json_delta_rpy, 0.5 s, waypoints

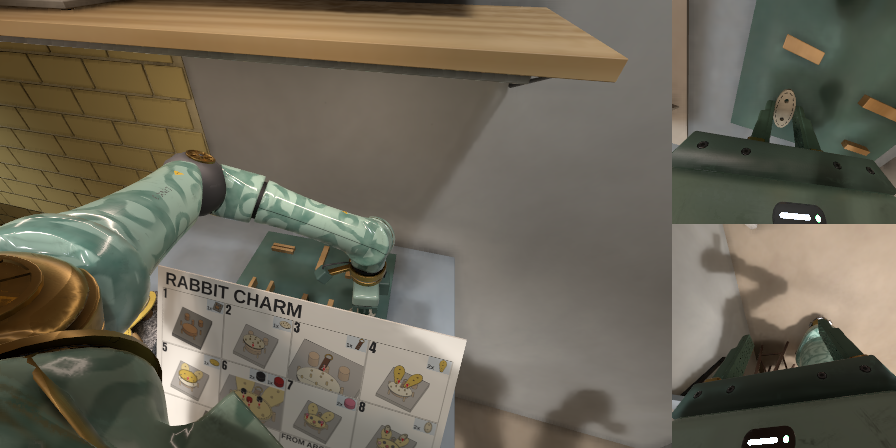R 334 -398 83, 21 1 -98, -83 -52 -18, 91. L 446 256 20, -1 -1 -100, 82 57 -1, 26. Base. Head 40 41. Camera 116 54 604, 57 48 -66, 64 -77 0

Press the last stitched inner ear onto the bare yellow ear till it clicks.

{"right": {"position": {"x": -0.2, "y": -0.2, "z": 0.5}}, "left": {"position": {"x": -19.3, "y": 42.4, "z": 35.0}, "rotation": {"roll": 0.0, "pitch": 0.0, "yaw": -7.7}, "grip": 0.22}, "base": {"forward": 0.4, "left": -0.3, "turn_left": 0.0}, "head": {"pan": -0.2, "tilt": 0.0}}
